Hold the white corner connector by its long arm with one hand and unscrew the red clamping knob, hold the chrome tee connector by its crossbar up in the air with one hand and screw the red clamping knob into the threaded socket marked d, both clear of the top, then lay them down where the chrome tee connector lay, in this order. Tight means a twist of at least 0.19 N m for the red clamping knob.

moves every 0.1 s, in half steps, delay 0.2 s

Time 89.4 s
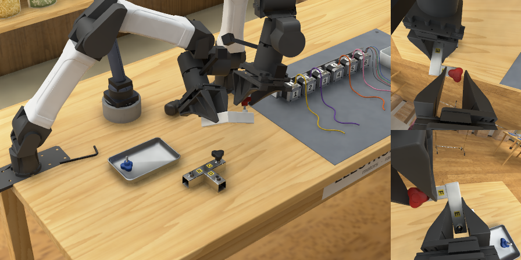C537 R515712537525547415421460454025 L526706547481594472582531549038

L496498499492434558500
L494496497491414577500
L496494496490406584500
L496494496490406587500
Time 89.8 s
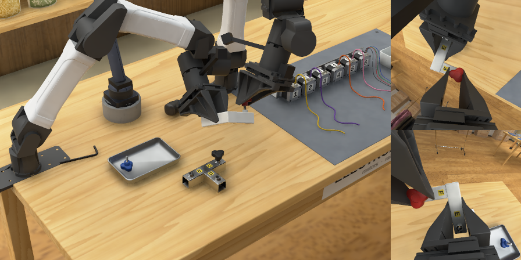C537 R515712537525547415421459454025 L526705547468586461554551567027

L499494499489410582500
L500494500490418575500
L500494500492438558500
L497496500494462538513
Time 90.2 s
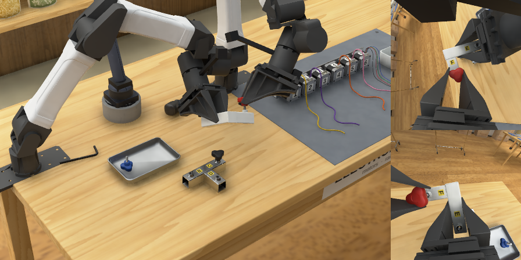C537 R515712537525547415421459454025 L526704546461561431472564572027

L493498502497502503500
L493500504503538470500
L493502504508568442500
L493502504509586426500
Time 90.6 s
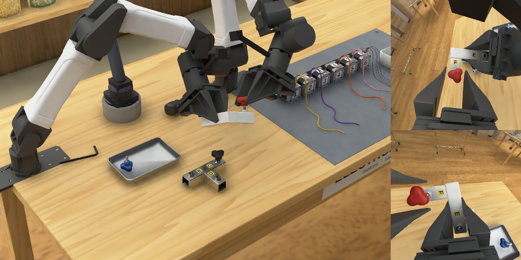C537 R515712537525547415421459454025 L526704546464554424451558564040

L497506506511596418500
L499508507511596418500
L500510508513592419500
L502508507513584425500
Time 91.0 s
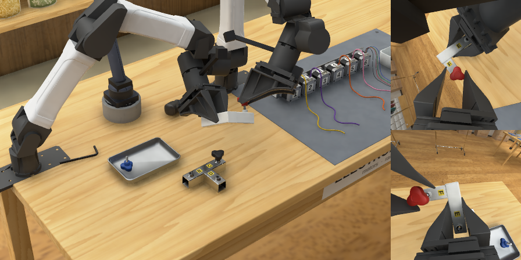C537 R515712537525547415421459454025 L525705546461578450526561575040

L502506504509564443500
L503504500506540464485
L499500499501502499500
L497496497497466530500
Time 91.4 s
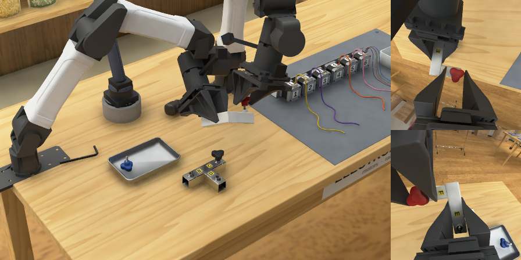C537 R515712537525547415421459454025 L526706547481594471581532549040

L493494496491434560500
L494492495489414577500
L494490495489406585496
L496490496489406585500
